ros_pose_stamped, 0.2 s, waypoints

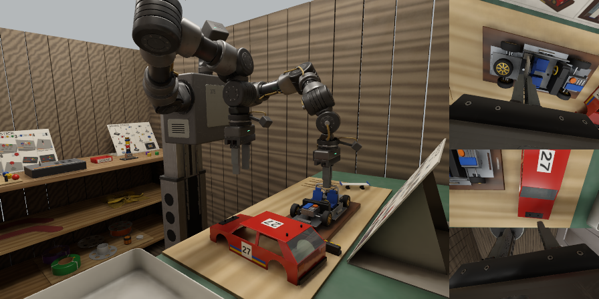R 398 -283 1045, 0 0 -100, 13 -99 0, 54. L 572 -19 953, 0 2 -100, -11 -99 -2, 4. Base. Camera 787 -906 1215, -57 80 -16, 82 58 -3
right_pose: {position: {x: 0.3978, y: -0.2831, z: 1.0453}, orientation: {x: -0.998, y: -0.065, z: 0.001, w: 0.001}}
right_gripper: {position: 0.0537}
left_pose: {position: {x: 0.5719, y: -0.0188, z: 0.9527}, orientation: {x: -0.998, y: 0.054, z: -0.002, w: 0.008}}
left_gripper: {position: 0.0041}
base: {forward: 0.0000, left: 0.0000, turn_left: 0.000}

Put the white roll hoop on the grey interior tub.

right_pose: {position: {x: 0.3982, y: -0.2825, z: 1.0453}, orientation: {x: -0.998, y: -0.065, z: 0.000, w: 0.000}}
right_gripper: {position: 0.0247}
left_pose: {position: {x: 0.5720, y: -0.0189, z: 0.9525}, orientation: {x: -0.998, y: 0.054, z: -0.002, w: 0.008}}
left_gripper: {position: 0.0151}
base: {forward: -0.0001, left: 0.0000, turn_left: 0.001}
